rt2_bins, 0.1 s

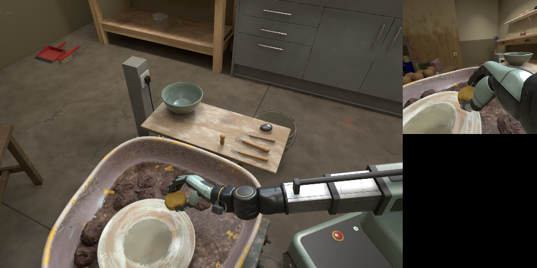R 376 700 62, 16 72 -67, 94 9 32, 45, tips 16 16 125, 21 76 125, 4 77 125, -13 72 122. Camera -78 778 794, 67 -24 -70, -34 -94 0

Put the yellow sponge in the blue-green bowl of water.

0 136 125 134 128 129 125 175 128 128 128 128 128 128 128 128 128 128 128 128
